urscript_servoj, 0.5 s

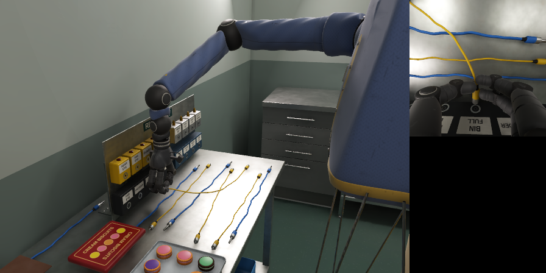R joints 91 22 -116 96 -65 -3 75, 753 -58 53, 2 -1 -100, 3 100 0, 1, tips 0 -14 159, 15 5 160, -15 13 161. Torso joints 852. Base. Camera 150 938 689, 37 -86 -35, -92 -39 -2
servoj([1.5858, 0.3832, -2.0214, 1.6742, -1.1263, -0.0591, 1.3155])
rq_move(254)
set_thumb([0.000, -0.014, 0.159])
set_index([0.015, 0.005, 0.160])
set_middle([-0.015, 0.013, 0.161])
set_torso([0.852])
set_base([0.000, 0.000, 0.0000])

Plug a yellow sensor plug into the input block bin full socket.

servoj([1.5834, 0.3825, -2.0226, 1.6710, -1.1237, -0.0620, 1.3117])
rq_move(255)
set_thumb([0.000, -0.010, 0.157])
set_index([0.015, 0.002, 0.158])
set_middle([-0.015, 0.009, 0.159])
set_base([0.000, 0.000, 0.0002])
